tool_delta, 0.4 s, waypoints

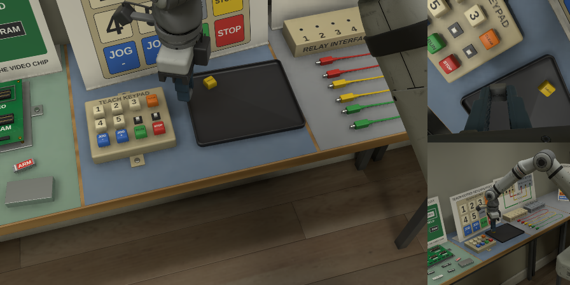R -59 612 544, 1 100 0, 20 0 98, 19. Camera 685, -1 82 57, 100 2 0

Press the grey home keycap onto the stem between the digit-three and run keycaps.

R558463501501501595481
